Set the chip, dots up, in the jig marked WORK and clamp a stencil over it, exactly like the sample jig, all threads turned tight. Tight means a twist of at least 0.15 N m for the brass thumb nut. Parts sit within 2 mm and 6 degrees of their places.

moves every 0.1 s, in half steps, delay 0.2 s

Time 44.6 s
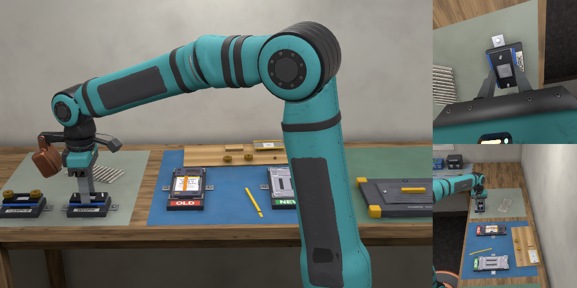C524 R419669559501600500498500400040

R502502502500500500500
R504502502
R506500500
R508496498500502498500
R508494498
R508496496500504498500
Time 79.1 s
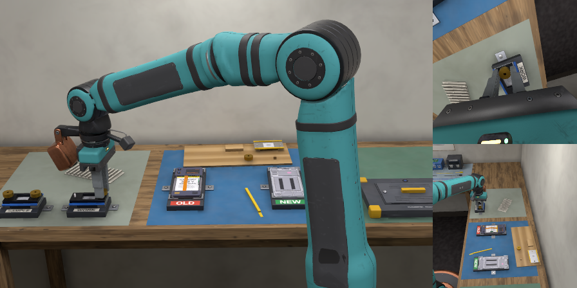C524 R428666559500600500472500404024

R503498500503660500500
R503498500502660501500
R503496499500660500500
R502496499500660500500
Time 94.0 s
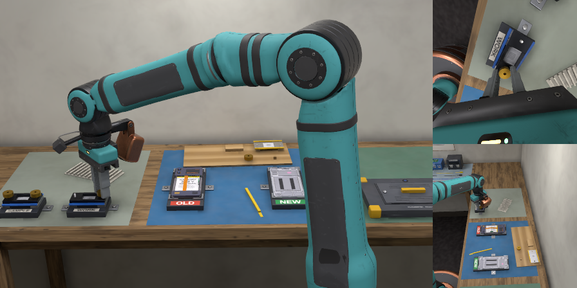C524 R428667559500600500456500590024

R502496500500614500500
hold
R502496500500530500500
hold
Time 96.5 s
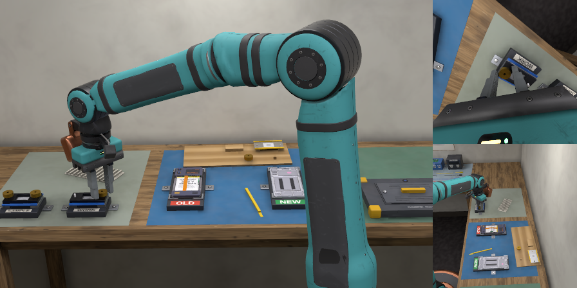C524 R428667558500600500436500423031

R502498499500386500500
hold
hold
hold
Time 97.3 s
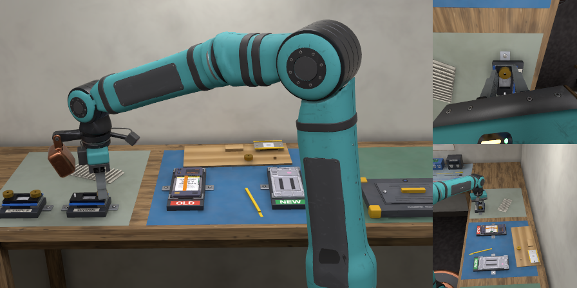C524 R428667559500600500521500402031

hold
hold
R502496498500506500500
R502496498500542500490
R502496498500584500500
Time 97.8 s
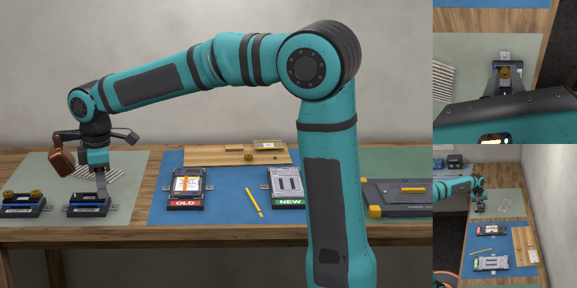C524 R428667559500600500521500402024

R502496498500618500500
R502496500500636500500
R502496500500642500500
R502496499500644500500
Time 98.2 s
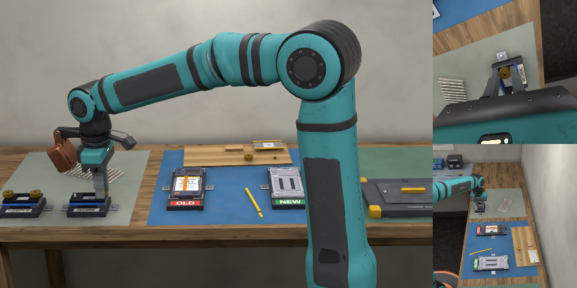C524 R428667559500600500482500402024

R502496499500646500500
R502496499500646500500
R503496500500646500500
R503496499500642500500
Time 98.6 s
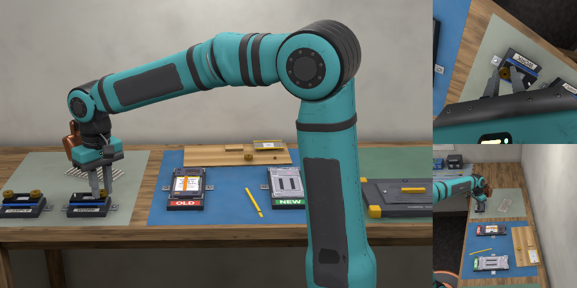C524 R428667558500600500414500449024

R502496501502630501500
R502496500502614500500
R502496500500594500500
R502496500500576500500
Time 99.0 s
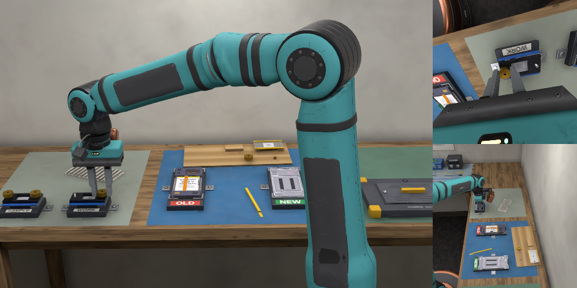C524 R428667558500600500400500509024

R502496499500560500500
R502496499500546500500
R503496501500530500500
hold
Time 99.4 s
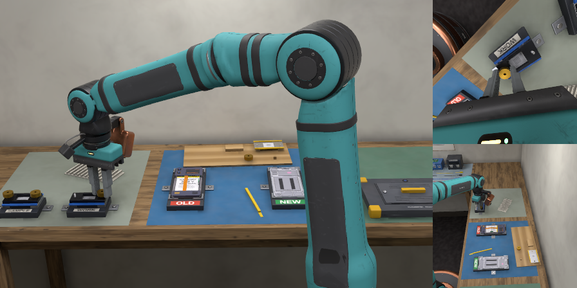C524 R428667558500600500413500550024

hold
hold
hold
R503496501500524500500
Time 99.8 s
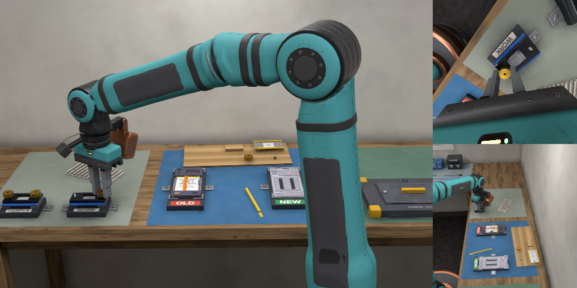C524 R428667559500600500417500556024

R503496501500548500500
R503496500500562500500
R503496500500558500500
R503496500500540500500
hold
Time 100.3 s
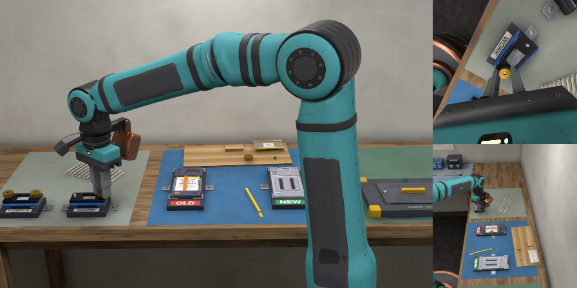C524 R428667559500600500428500569024

hold
hold
hold
hold
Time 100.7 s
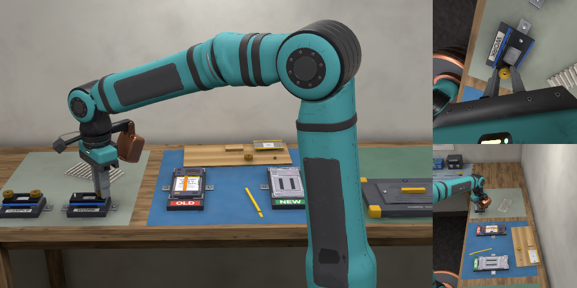C524 R428667559500600500440500580024

R501496498500502500513
hold
hold
hold
R503494500
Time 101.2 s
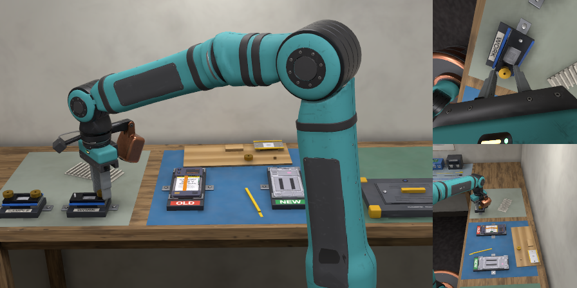C524 R428667559500600500441500581037

R503486500
R506468502502498501500
R513444507502494501500
R531434518500482500500
R557438534500466500500
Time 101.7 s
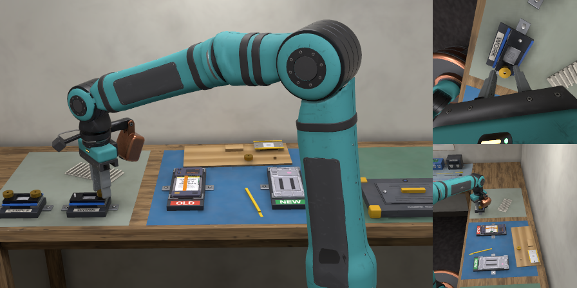C524 R428665559500600500441500581037

R586456556500446500500
R611474573500428500500
R627488584500414500500
R638494590502406499500
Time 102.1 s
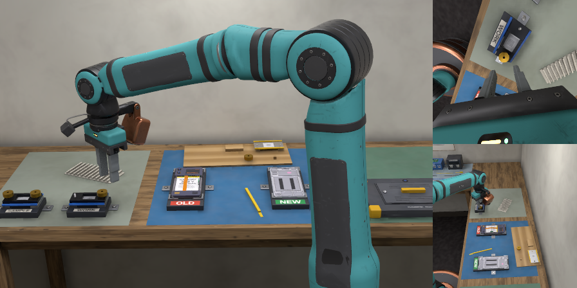C524 R436656564500600500427500569037

R642498592502404499500
R644498593502402499500
R644496593502402499500
R644498593502400500500
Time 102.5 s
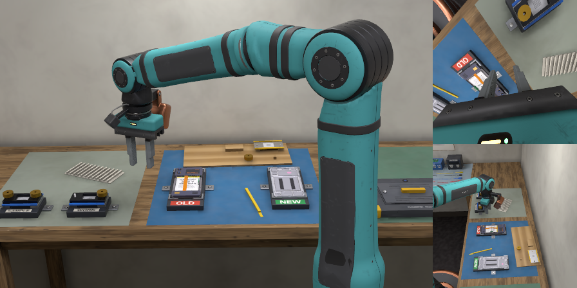C524 R453656576500600500406500534037

R643498593502400500500
R642498594500400500500
R642498593500400498500
R642500594501400498500
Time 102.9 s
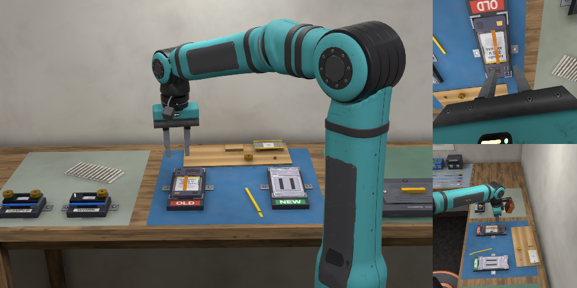C524 R477655592499600500403499477037

R644510594503400499500
R642524594503402499500
R633542587501410498500
R618556576501422499500
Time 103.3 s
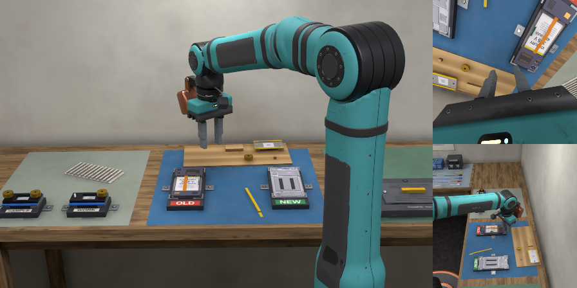C524 R495656604499600499423499436037

R592556559500442497500
R563546540502460499500
R535528523
R517514510
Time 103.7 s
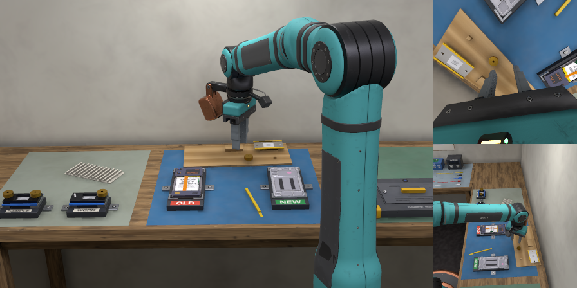C524 R515664617500600500459500409037

hold
hold
hold
hold
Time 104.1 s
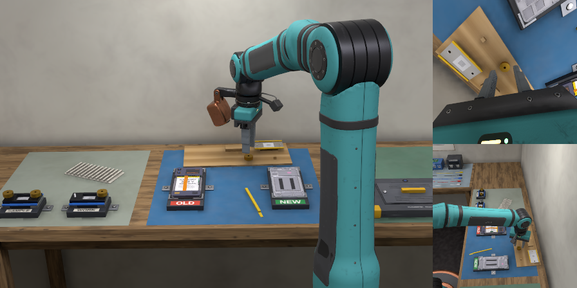C524 R518667619500600500465500406037

hold
R499498498
R497498497
hold
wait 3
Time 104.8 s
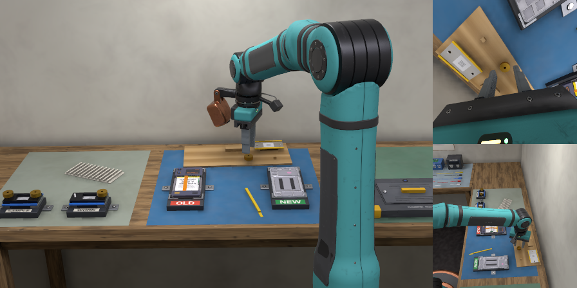C524 R518667619500600500465500406037

R502504499
R502510499
R502524499
R500536500
R499536498
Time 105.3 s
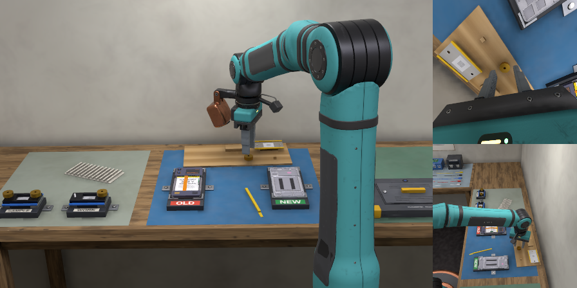C524 R518668619500600500465500406037

R499528498500498500500
R501516497
hold
R500502500500500500500
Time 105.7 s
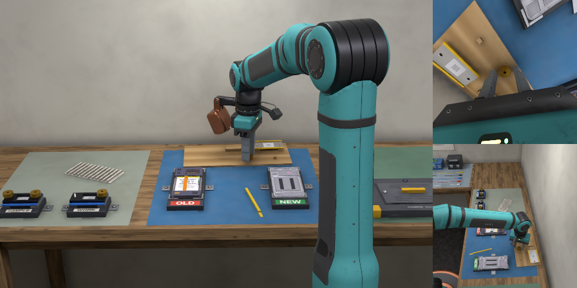C524 R518673619500600500466500406037

hold
R499498498
hold
R501498497500500500483
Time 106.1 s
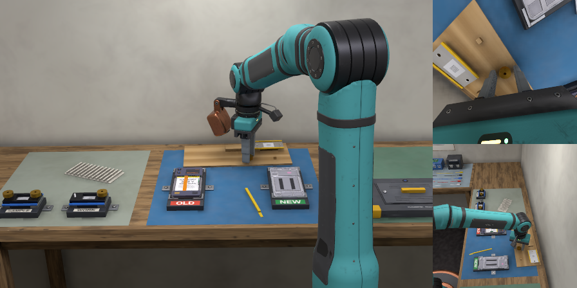C524 R518674620500600500466500406037

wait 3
R499496498
R499490498500500500495
R497478497
R491454493500494500500
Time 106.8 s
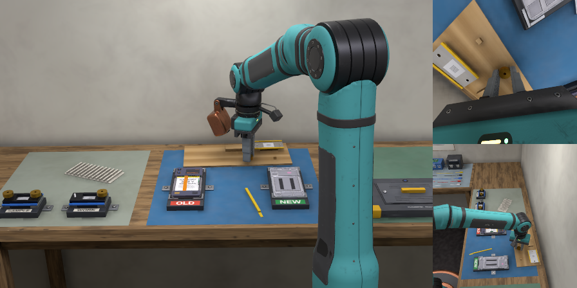C524 R518674620500600500466500406024

R480430486500484500500
R454410472500464500500
R424406456500442500500
R394424437500420500500
